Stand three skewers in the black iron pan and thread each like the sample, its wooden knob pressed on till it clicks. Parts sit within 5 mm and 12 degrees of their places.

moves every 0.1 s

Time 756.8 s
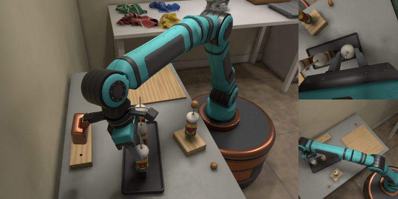C539 R490631352531595499496500400041

hold
hold
R501498501500500500514
hold
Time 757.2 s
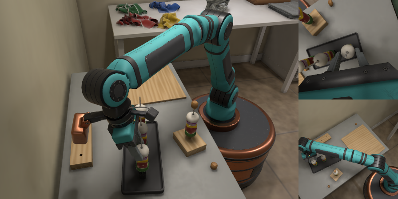C539 R490631352531595499496500400045

hold
hold
R500497501
R494485501
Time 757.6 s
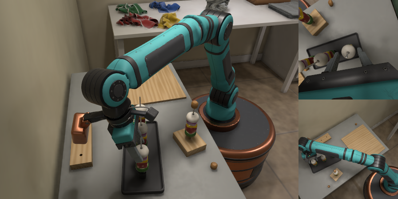C539 R490631352531595499496500400055

R488472504
R481463516500501500500
R479462531500502500500
R482471548500504500500
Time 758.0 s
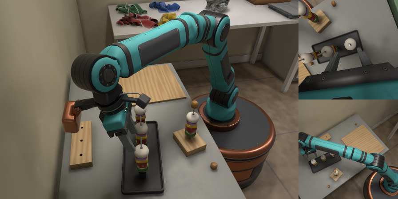C539 R484621356531595498495500400055

R487484558500505500500
R491496565500505500500
R494503567500506501481
R495506567500506501500
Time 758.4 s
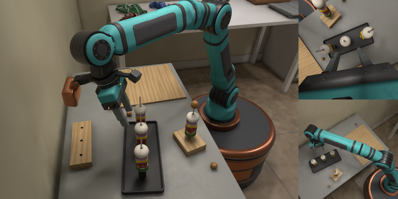C539 R480618374531595496490500401055

R495507567501507501500
R495510567501507500500
R495513566501507500500
R495520564500507500500
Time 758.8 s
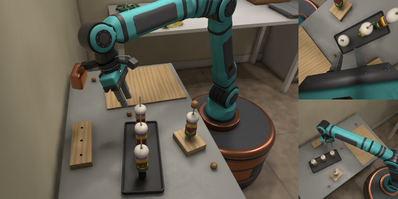C539 R478622399531595494481500402036

R495527561500506501500
R496536555500506501500
R497544547501505501500
R498551536501504501500
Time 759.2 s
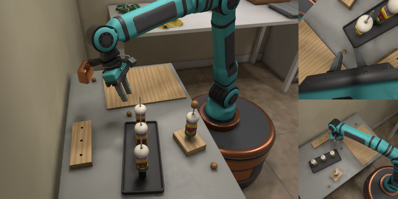C539 R476631416530595491474499403036

R498554526501503500500
R499549517
R500539509500501501500
R501523504500501501500
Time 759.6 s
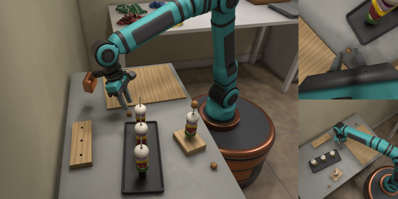C539 R475649424530595491471500404036

R501510502
hold
hold
hold
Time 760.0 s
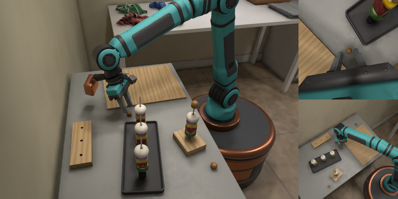C539 R475653425530595491470500405036

R501508500
R501517500
R501523500
R501521501
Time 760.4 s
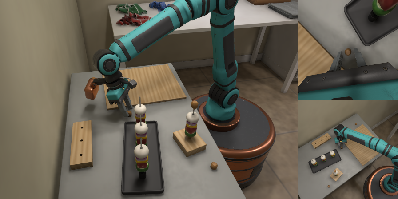C539 R475658425530595491470500405036

R502513501
hold
hold
R501499501500500500475
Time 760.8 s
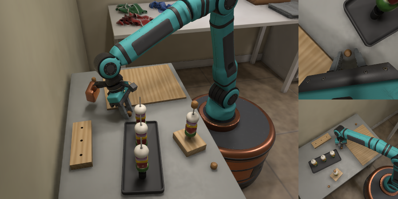C539 R476662425530595491470500405036

hold
hold
hold
R501496501
R501484501
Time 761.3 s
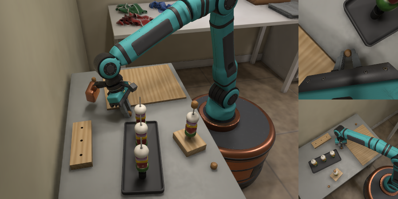C539 R475662425530595491470500405021

R501470500500499500500
R502454499500497501500
R502444497500495500500
R503439495500493500500
